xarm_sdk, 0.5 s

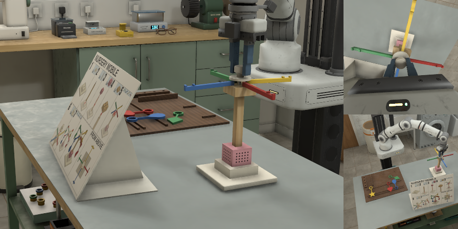R 565 462 1076, 0 0 -100, -21 98 0, 29. Base. Camera 1359 1547 1338, -47 -84 -27, -87 49 1
arm.set_servo_cartesian([565.5, 461.6, 1075.6, 180.0, 0.2, -167.8])
arm.set_gripper_position(221)
base.move(0.0, 0.0, 0.0)

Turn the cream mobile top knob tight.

arm.set_servo_cartesian([564.7, 461.7, 1075.3, 179.8, 0.0, -230.2])
arm.set_gripper_position(190)
base.move(0.2, 0.0, 0.0)
